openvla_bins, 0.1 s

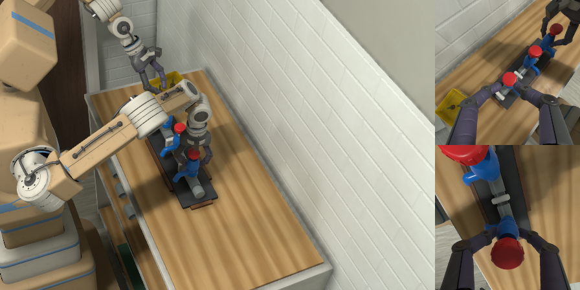R -75 54 1818, -10 66 74, 99 0 13, 31, tips 0 -24 145, 0 24 146. L -179 -179 1879, 45 73 51, -35 67 -65, 20, tips 0 18 146, 0 -18 147. Base. Camera 1512, 10 -67 -74

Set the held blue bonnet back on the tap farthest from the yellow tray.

128 129 129 128 128 128 32 128 128 128 128 128 128 128 128 128 128 128 128 40 128 128 128 128 128 128 128 128 128
